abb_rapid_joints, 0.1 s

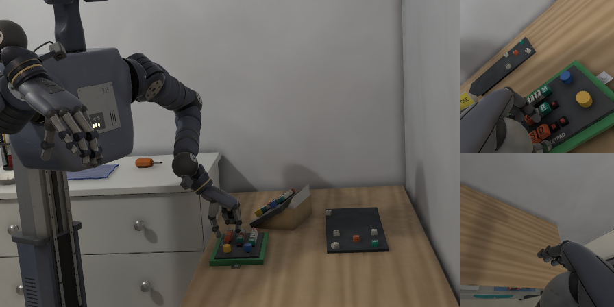R joints 36 100 -15 117 -88 72 -155, 436 -428 442, 0 0 -100, 100 0 0, 96, tips 15 -12 123, 21 106 124, 4 106 125, -13 107 122, -28 104 102. L joints -37 67 -29 138 -17 -70 100, 249 315 47, 0 -1 -100, -90 -43 0, 18, tips 14 -24 125, 15 -70 125, 6 -44 72, -10 -41 64, -22 -40 58. Torso joints 793. Base. Camera 1296 -1282 675, -53 83 -21, 85 52 -7
T_ROB_R: MoveAbsJ [36.5,100.0,-14.6,116.9,-87.7,72.1,-154.6], vmax, fine, tool0;
T_ROB_R: g_MoveTo 96.0;
T_ROB_R: Set_thumb [14.9,-12.0,123.1];
T_ROB_R: Set_index [21.1,105.6,124.2];
T_ROB_R: Set_middle [3.9,106.3,125.3];
T_ROB_R: Set_ring [-12.6,106.7,121.6];
T_ROB_R: Set_little [-28.2,104.4,102.2];
T_ROB_L: MoveAbsJ [-37.2,67.1,-28.7,137.5,-17.2,-69.9,100.1], vmax, fine, tool0;
T_ROB_L: g_MoveTo 18.5;
T_ROB_L: Set_thumb [14.4,-23.5,124.6];
T_ROB_L: Set_index [15.0,-70.0,125.3];
T_ROB_L: Set_middle [6.1,-44.1,72.3];
T_ROB_L: Set_ring [-9.9,-41.0,63.6];
T_ROB_L: Set_little [-21.9,-40.1,57.5];
Set_torso [792.8];
Set_base [0.0,0.0,0.0];

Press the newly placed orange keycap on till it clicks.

T_ROB_R: MoveAbsJ [36.3,99.7,-14.3,116.9,-87.9,72.3,-154.6], vmax, fine, tool0;
T_ROB_L: MoveAbsJ [-37.1,70.5,-26.2,138.1,-13.1,-68.3,101.2], vmax, fine, tool0;
T_ROB_L: g_MoveTo 21.1;
T_ROB_L: Set_thumb [14.5,-22.5,124.6];
T_ROB_L: Set_index [14.4,-71.9,125.4];
T_ROB_L: Set_middle [6.1,-44.2,73.2];
T_ROB_L: Set_ring [-9.9,-41.1,64.6];
T_ROB_L: Set_little [-21.3,-39.8,58.6];
